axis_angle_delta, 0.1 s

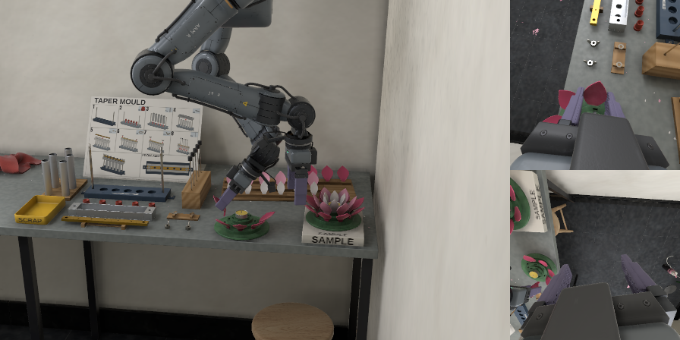R 140 -250 242, 0 0 -100, 0 -100 0, 94. L -26 65 82, -61 7 -79, 23 97 -10, 41. Base. Camera -158 -1797 898, 11 93 -36, 99 -12 1

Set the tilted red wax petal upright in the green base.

left position: -0.1 0.1 -0.6; rotation: -0.04 -0.31 0.95 3.2; gripper: 3.7
base: 0.0 0.0 0.0
